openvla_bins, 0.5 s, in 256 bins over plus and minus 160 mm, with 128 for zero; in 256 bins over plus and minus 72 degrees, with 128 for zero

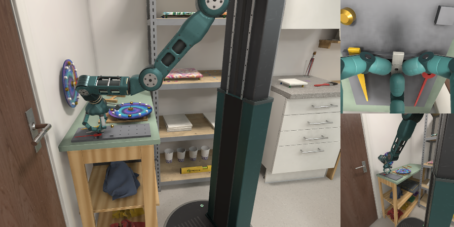R -335 82 1006, -9 93 35, -30 31 -90, 13, tips 0 -17 136, 14 8 136, -9 5 136. Base. Camera 1330, 0 -93 -38

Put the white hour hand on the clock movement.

145 95 151 128 128 128 16 128 128 128 128 128 128 128 128 128 128 128 128
